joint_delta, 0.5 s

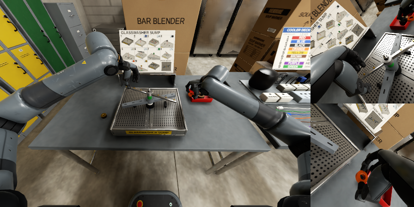R joints 41 64 -39 111 52 -67 39, 631 -226 131, 1 0 -100, 98 21 1, 14, tips 17 25 107, 26 67 109, 6 45 64, -13 42 57. L joints 59 63 -40 120 66 -79 41, 584 119 253, 1 0 -100, -92 40 -1, 43, tips 17 -17 123, 26 -77 125, 6 -76 125, -13 -40 66. Torso joints 597. Base. Head 0 45. Camera 132 1 555, 71 0 -71, 0 -100 0

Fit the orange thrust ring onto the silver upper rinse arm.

R628462497525565390517486t502509497i499489495m500500500r500500500 L329679617532578596420499t500501500i500499500m500499500r500500500 T498 B500500500 E501500
